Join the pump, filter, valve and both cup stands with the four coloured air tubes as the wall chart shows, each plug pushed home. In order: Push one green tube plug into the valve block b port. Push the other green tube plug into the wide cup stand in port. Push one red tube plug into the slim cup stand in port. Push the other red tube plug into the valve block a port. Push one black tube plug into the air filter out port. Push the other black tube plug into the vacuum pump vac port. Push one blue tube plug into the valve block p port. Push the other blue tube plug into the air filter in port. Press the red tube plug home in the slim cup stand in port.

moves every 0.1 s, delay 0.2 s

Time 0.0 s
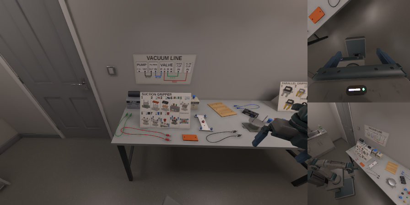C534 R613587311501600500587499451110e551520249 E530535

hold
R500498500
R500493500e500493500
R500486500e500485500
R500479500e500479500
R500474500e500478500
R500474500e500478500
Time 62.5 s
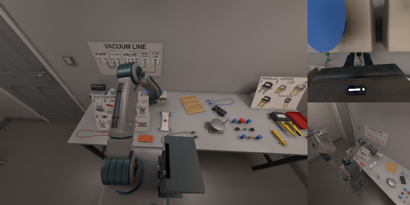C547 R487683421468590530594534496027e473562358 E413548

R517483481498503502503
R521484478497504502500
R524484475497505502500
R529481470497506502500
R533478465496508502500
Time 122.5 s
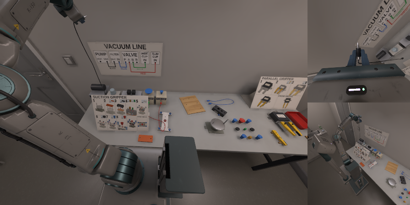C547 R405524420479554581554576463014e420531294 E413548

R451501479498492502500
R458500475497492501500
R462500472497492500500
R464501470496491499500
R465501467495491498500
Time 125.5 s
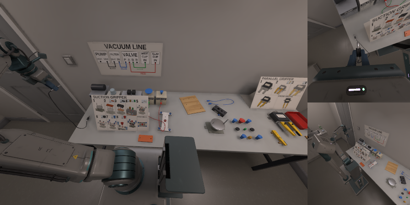C547 R360596368506598517595500469014e396550279 E413548

R511547532498493498500e491518527
R511546533498493498500e492519528
R512546532498493498500e493520530
R512546532498493499500e494522531
R513547532498494499500
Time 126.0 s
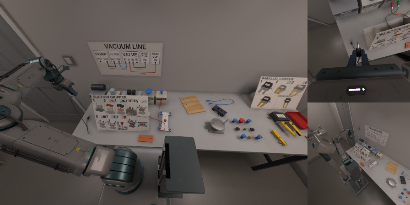C547 R365621385510599513598493480014e390560293 E413548

R513545531498496498500
R512540527498497498500
R511534522498498499500
R510526517
R508522513499500499500
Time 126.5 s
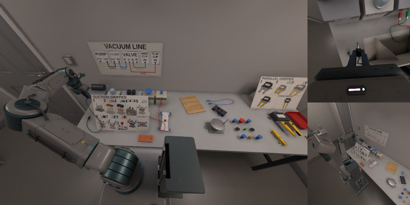C547 R372645400512599509599489489014e388573309 E413548

R507521512
R509524514499500499500e501518517
R512529518498501499500e503524522
R513534521498501499500
R512531519498501499500
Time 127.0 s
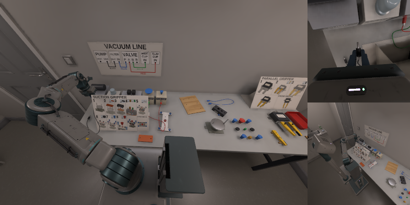C547 R376658408514599507599487490014e389581319 E413548

R509523513499501499500
R505511507
R502503502500500500500
hold
hold
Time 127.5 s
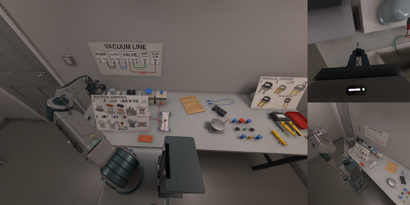C547 R381669416516599504598485488014e391592329 E413548

hold
R500500500e505492504
Re510484508
Re514479509
R500500500e515481511
Re516483512
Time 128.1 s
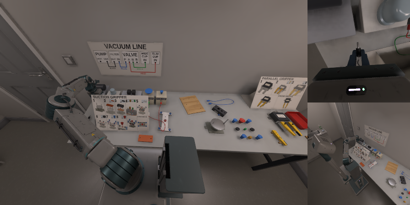C547 R381669415516599504598485489014e394588331 E413548

Re517484512
R500499499e517485512
Re518487513
Re518489513
R500500500e517492513
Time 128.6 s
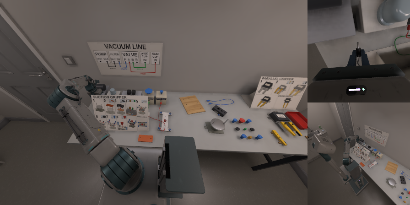C547 R381669415516599505598485489014e402579337 E413548

R500500500499500500500e518495514
R500500500e520495514
Re520496514
Re517497511
hold
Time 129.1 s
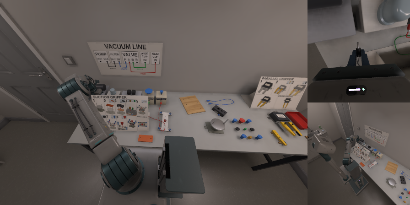C547 R381669416516599504598485489014e412575344 E413548

hold
hold
R505508499498500501500
R511517500496500501500
R516523501496500502500
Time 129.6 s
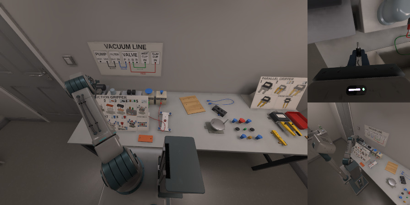C547 R381669416516599504598485489014e416575347 E413548

R518523501497499503500
R521518501500497504500
R522513503503495504500
R516510503506495502500
R509511502508496501500
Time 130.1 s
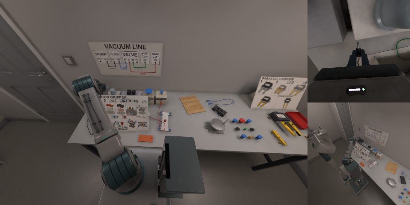C547 R389680416512599500599488491014e421577351 E413548

R503507501
R501502501502499500500
hold
hold
hold
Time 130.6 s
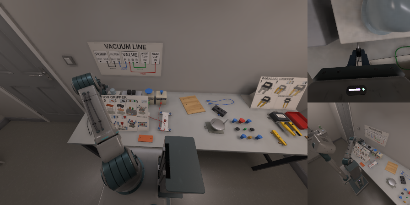C547 R393684417509599509600492496014e422573351 E413548

R500500502501500500500
R501500505502500500500
R501500506502500499500
R501500505502500499500
R500500502502500500500
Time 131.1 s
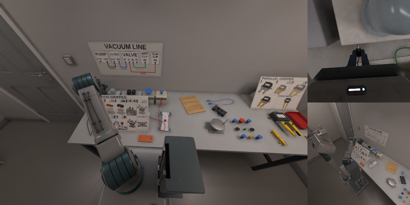C547 R393684418509599510600491496014e422573351 E413548

hold
R500499500
hold
hold
R500500501
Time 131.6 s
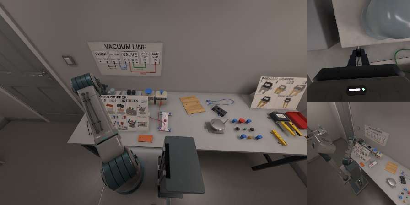C547 R394684420509599513600491496014e421573350 E413548

R500500502
R500500503501500500500
R500500504502500500500
R500501505502499500500
R500501505502499500500
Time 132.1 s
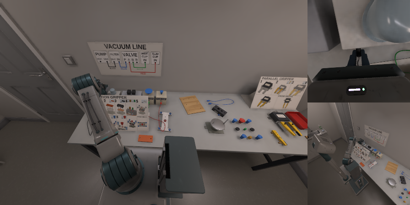C547 R394684421509599513600491496014e421574351 E413548

R500501505503500500500
R500501506503500500500
R500501506
R500501508502499500500
R500500507
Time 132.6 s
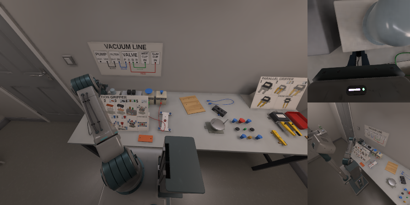C547 R394684423510598517600491496014e420574351 E413548

R500500507
R500500508502500500500
R500500510
R500500511
R500500512
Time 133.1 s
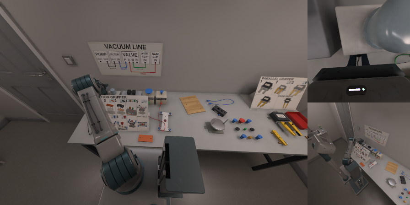C547 R394684425510598518599490496014e420575351 E413548

R501500509
R501500509
hold
hold
R501500504501500501500
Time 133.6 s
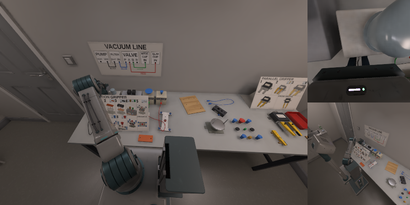C547 R394684426510598518599490496014e420576352 E413548

R500500500
R501500500500500500500
R500500499
hold
R501500500500500500500
R501500499
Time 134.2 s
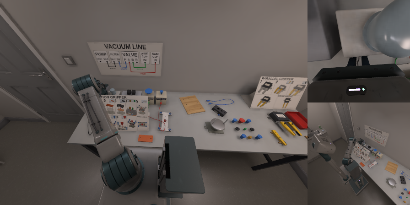C547 R394684425509598519600491497014e421576351 E413548

hold
R500500499500500500513
hold
hold
R500500500
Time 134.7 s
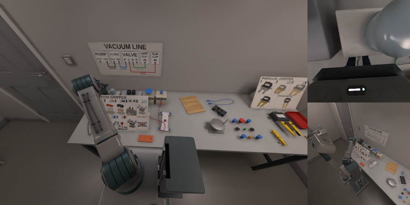C547 R394685425509598519600491497027e421575351 E413548

R500498500
R500492498499501499500
R498485496
R495479498496502497500
R492478499494503495503
R485484494495503495500
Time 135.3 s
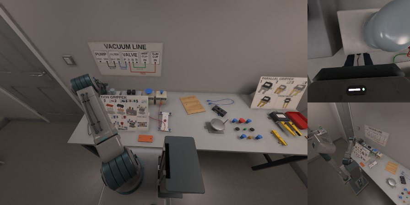C547 R393680424510598517599490496027e420573350 E413548

R478491487
R473495481501500498500
R472498479503498499500
R470500475505497500500
R469501472506497502500
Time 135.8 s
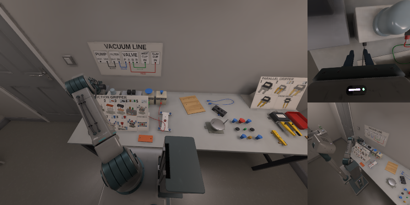C547 R385674419517598512598484493030e415574347 E413548

R466504469506497503500
R465507466507496503500
R466512463509495504500
R468516461510495505500
R473519463509496506500
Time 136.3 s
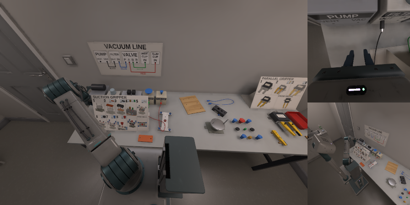C547 R368676404513596523599488498030e405569333 E413548

R478520468508496506500
R486517475507497505500
R491513482505498504500
R495506491503499503500
R498502498
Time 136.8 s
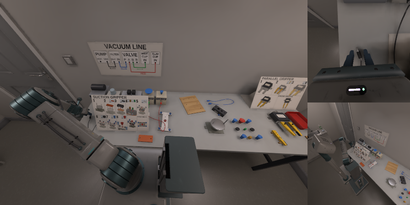C547 R355685386501592538600498504030e393568316 E413548

hold
hold
R502500500500494500500
R504500500500489500500
R506501500499485500500
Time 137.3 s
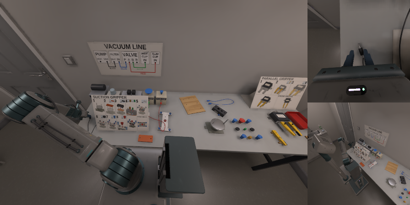C547 R353687384498591541600500505030e391569313 E413548

R505502500499484499500
R504506501500489500500
R502509500500495500500
R500507499500498500500
hold
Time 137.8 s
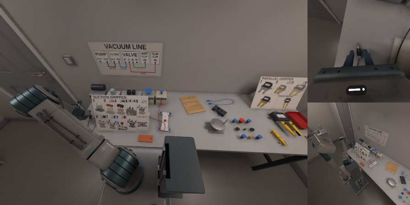C547 R355688384489591539596500527030e396566318 E413548

hold
R500501500
R500503500
R500504500
R500504500
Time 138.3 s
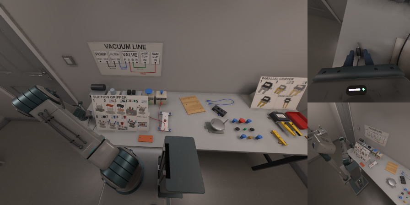C547 R356690384488591539596500529030e396567319 E413548

R500504500
R500505500
R500505500
R500504500
R500500500
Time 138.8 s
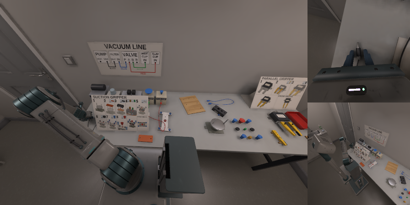C547 R356692384488591539596500529030e395569319 E413548

hold
hold
hold
hold
hold
R500500500500500500470
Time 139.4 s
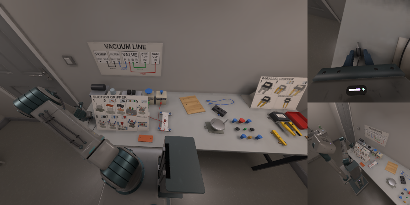C547 R356692384488591539596500529030e395569319 E413548

hold
hold
R501500500
hold
hold
hold
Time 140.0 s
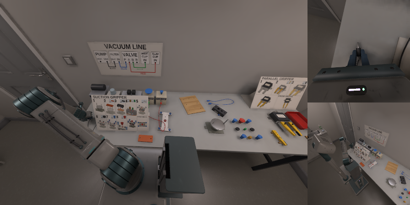C547 R356692384488591539596500529013e395569319 E413548

R502490506500502498500
R506481514501504497500
R513479529502508494500
R521484542502513491500
R524486549501515488500
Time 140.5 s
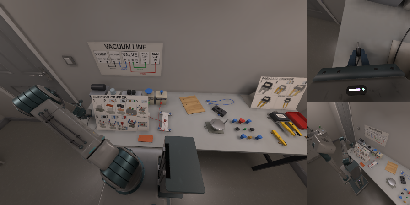C547 R357687388493591540597497525013e396567319 E413548

R525486550500515488500
R523489546500513489500
R519495539500510491500
R513505527500506495500
R508512516
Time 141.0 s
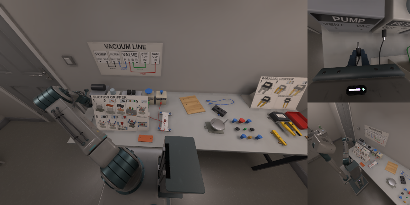C547 R369680412521590539597477500013e397576329 E413548

R505510507
R501504502
hold
R500500500500500499500
hold
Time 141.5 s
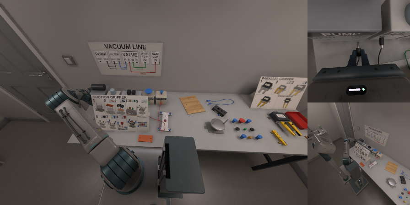C547 R373684419525589538597474497013e398584335 E413548

hold
R500500502500500501500
R499500504499501501500
R499500504
R500500504
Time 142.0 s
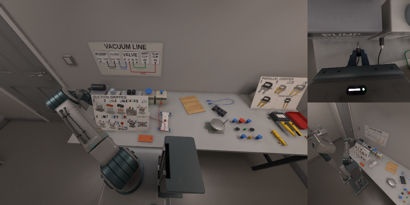C547 R372684419525589538597474497013e398584335 E413548

hold
hold
hold
hold
R500499502500499500500
R500499504
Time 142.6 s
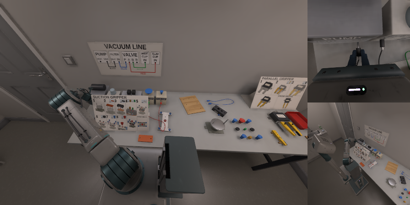C547 R372684421525589537597474496013e399586336 E413548

R500500505
R500500505
R500500506
R500500507
R500500507
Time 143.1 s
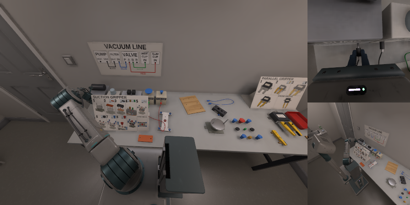C547 R372684423525589537596474497013e399587337 E413548

R500500508
R500500507
R500500507
R500500510502499500500
R500500511
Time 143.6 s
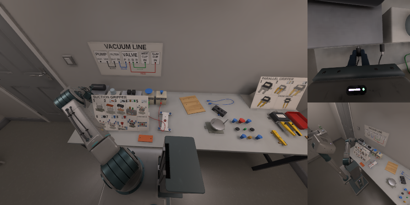C547 R373684425526589537596474497013e400589340 E413548

R500500511
R500500510
hold
hold
R500500503501500501500
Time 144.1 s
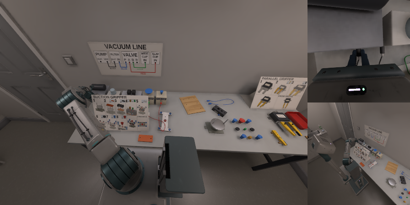C547 R373684427526589537596473497013e400591341 E413548

R500500499
hold
R500500499
R500500499499500500500
hold
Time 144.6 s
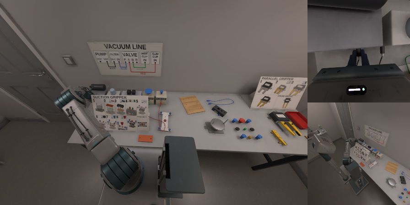C547 R373684426525589538597475497013e400589339 E413548

R500500499
R500500499500500499514
hold
R499500499500500500500
hold
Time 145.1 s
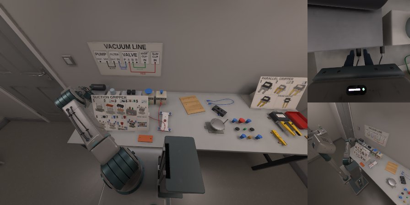C547 R372684426525589537596474497027e400589340 E413548

R500498499
R500492497
R500485494498500500500
R503476494495499500500
R507471497493499501504
R511470501491499501500
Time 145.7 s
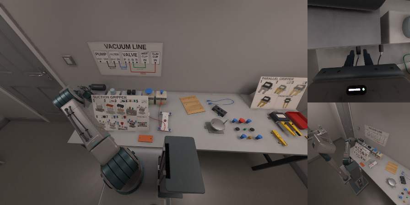C547 R372681424525590536597474497027e400586339 E413548

R513473504490499500500
R514475505489499500500
R515475505490498500500
R519475505491497500500
R523476505491495500500
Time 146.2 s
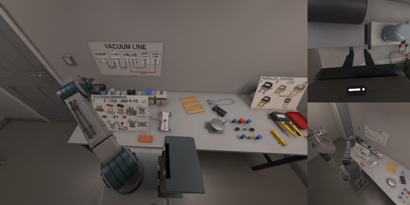C547 R378666425524595522597475504031e409579343 E413548

R527478505493494501500
R529482505495493501500
R530486503497492501500
R530488503498491501500
R532489504499490501500
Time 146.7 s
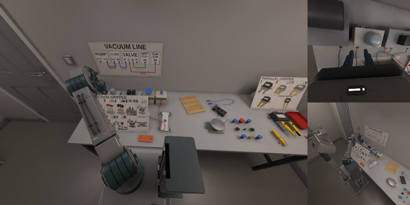C547 R390654428522597511596476516031e418572348 E413548

R535490504499489502500
R538492504500488502500
R541493504501486503500
R546494504501484504500
R552494504502483504500
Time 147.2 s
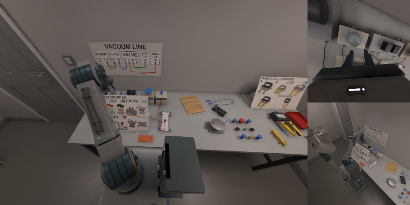C547 R408649430517598513592479535031e430560347 E413548

R554495504502482505500
R554495503501482505500
R554495503500482504500
R554496502500482504500e550492500
R554497501500481504500
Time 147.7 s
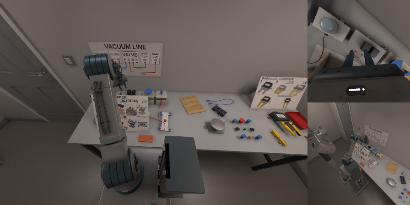C547 R435646432504598519578485561031e452548346 E413548

R555496502499481504500
R554497501499481504500
R554498501499481503500
R554498501498481502500
R554498500498481502500
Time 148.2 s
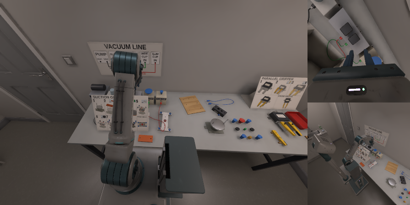C547 R464645434491598518553490584031e477547346 E413548

R554499500498481502500
R555499499498481502500
R556498499497481501500
R555498500497481501500
R553499500498482501500
